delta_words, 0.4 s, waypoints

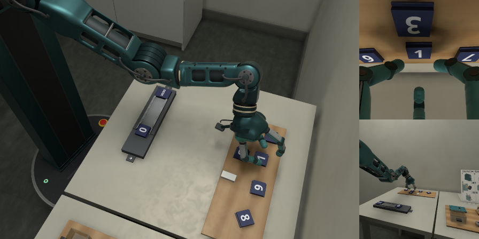R 245 802 464, 54 81 -24, 71 -28 64, 52, tips 0 -35 153, 30 17 152, -30 17 153. Camera 1606, 0 81 59, 100 0 0

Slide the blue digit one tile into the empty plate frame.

R down 25 near 1 ccw 2 open 1t500500500i500500500m499501500
